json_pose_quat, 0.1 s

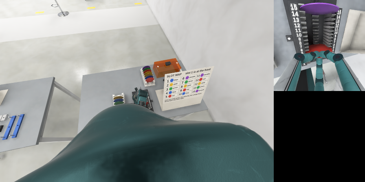R 359 -148 908, -7 -34 -94, -56 -77 31, 1, tips 0 -8 151, 6 4 151, -9 5 152. Base. Camera 91 -18 1720, 44 -13 -89, -28 -96 0
{"arm": {"position": [0.359, -0.148, 0.908], "rotation": [0.173, 0.940, -0.294, 0.019], "gripper": 0.001, "thumb": [0.000, -0.008, 0.151], "index": [0.006, 0.004, 0.151], "middle": [-0.009, 0.005, 0.152]}, "base": [0.000, 0.000, 0.000]}

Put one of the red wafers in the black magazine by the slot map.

{"arm": {"position": [0.359, -0.148, 0.909], "gripper": 0.020, "thumb": [0.000, -0.019, 0.153], "index": [0.017, 0.010, 0.153], "middle": [-0.017, 0.009, 0.152]}}
